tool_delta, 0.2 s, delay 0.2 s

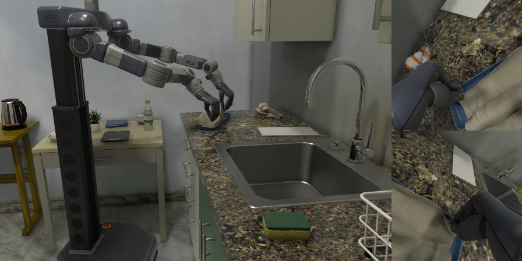R 77 371 1524, 6 100 -2, 94 -6 -32, 0, tips 14 42 124, 22 50 126, 4 50 126, -13 51 122, -27 53 109. L 149 363 1715, -14 99 5, -93 -15 33, 0, tips 15 -41 126, 22 -51 126, 8 -50 127, -13 -47 122, -28 -49 110. Base. Camera 1334, 0 27 96, 100 1 0

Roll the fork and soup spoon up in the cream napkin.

R503502498501502500500t501497500i501506502m500503500r500505500l499505501 L501501496502502500500t504460480i497523489m496513493r500500500l500500500 B500500500
